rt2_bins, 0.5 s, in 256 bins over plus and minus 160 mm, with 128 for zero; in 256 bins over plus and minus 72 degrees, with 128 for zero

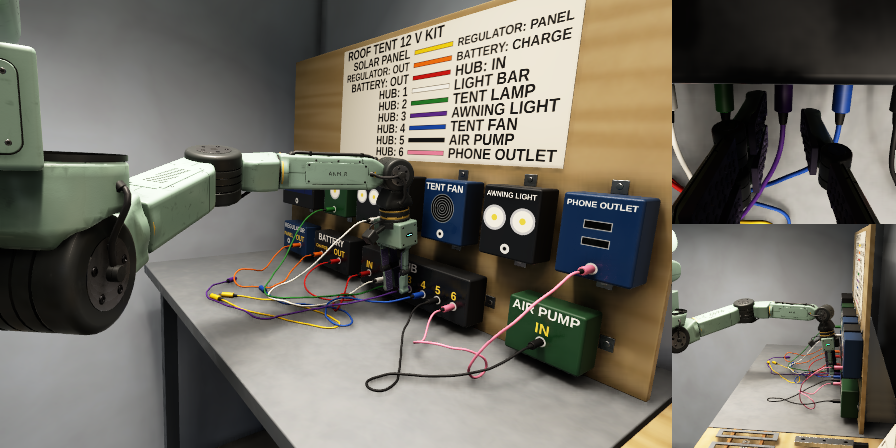R 860 191 75, 16 0 -99, -1 -100 0, 24. Base. Camera 224 -441 350, 58 80 -16, 81 -58 5

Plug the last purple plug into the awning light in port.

0 43 143 145 128 128 134 141 128 128 128
